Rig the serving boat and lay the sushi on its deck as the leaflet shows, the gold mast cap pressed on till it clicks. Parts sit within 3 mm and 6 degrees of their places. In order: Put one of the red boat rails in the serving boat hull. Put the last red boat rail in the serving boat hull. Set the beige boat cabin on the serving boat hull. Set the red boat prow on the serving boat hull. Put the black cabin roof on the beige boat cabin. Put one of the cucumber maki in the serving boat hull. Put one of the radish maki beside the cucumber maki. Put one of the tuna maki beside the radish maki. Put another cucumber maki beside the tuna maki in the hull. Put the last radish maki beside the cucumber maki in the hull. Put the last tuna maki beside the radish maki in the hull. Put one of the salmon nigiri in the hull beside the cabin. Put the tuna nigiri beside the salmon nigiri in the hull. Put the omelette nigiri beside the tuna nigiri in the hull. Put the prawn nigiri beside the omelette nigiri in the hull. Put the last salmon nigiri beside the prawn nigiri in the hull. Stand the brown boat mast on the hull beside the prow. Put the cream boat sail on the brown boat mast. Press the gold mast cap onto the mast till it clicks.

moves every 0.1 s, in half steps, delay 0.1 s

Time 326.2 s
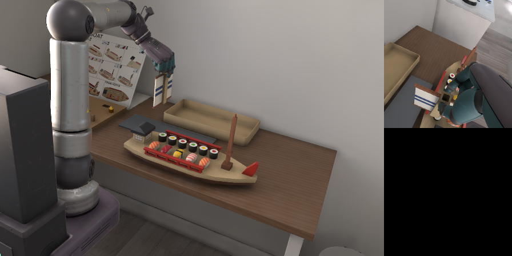C526 R497599553514595528591500457008t515531624i515561625m507545563r490542556l478542551e442544461

R622450409
R620450407
R618450403
R616450401
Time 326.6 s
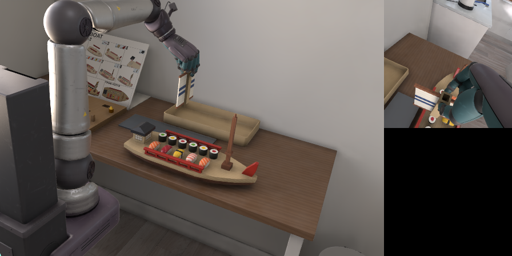C526 R516592540513595528591500458008t515531624i515561625m507545563r490542556l478542551e442544455

R614450401
R614450401
R612458401
R610466403
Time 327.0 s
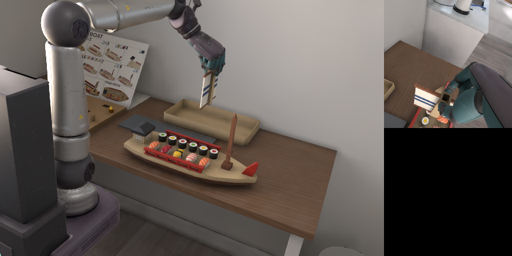C526 R533584525513595528591500457008t515531624i515561625m507545563r490542556l478542551e443543453

R594484416
R571506437
R544516460
hold
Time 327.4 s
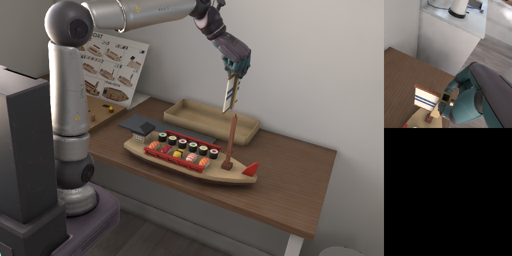C526 R548582513513595528591500458008t515531624i515561625m507545563r490542556l478542551e444544455

hold
R502502496
hold
hold
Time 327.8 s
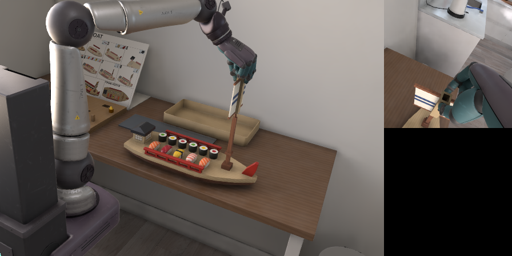C526 R550584512514595528590499457008t515531624i515561625m507545563r490542556l478542551e444544455

hold
hold
hold
R498500500
hold
hold
hold
Rr500501500l501499501
hold
Rl501499502
hold
Rl501499501
Rl501499501
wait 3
